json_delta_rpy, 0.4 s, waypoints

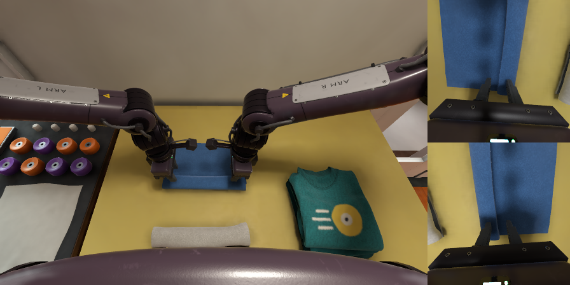R 409 -64 822, 0 10 -99, 100 0 0, 33. L 409 128 822, 0 -10 -100, -100 1 0, 33. Base. Head 0 56. Camera 127 1 1416, 55 0 -83, 0 -100 0

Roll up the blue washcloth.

{"right": {"position": {"x": 16.5, "y": -0.6, "z": 11.2}, "rotation": {"roll": 0.0, "pitch": 0.5, "yaw": 0.0}}, "left": {"position": {"x": 18.0, "y": -0.3, "z": 10.0}, "rotation": {"roll": -0.5, "pitch": 0.1, "yaw": 0.5}}, "base": {"forward": -0.1, "left": 0.0, "turn_left": 0.0}}
